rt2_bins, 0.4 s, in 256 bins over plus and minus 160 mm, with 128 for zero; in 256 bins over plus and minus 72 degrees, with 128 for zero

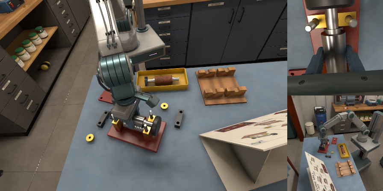R 661 -118 87, 2 0 -100, 76 -65 1, 39. Camera 947 -120 548, -62 11 -77, 32 94 -12

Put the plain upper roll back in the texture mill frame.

0 129 128 131 129 126 128 189
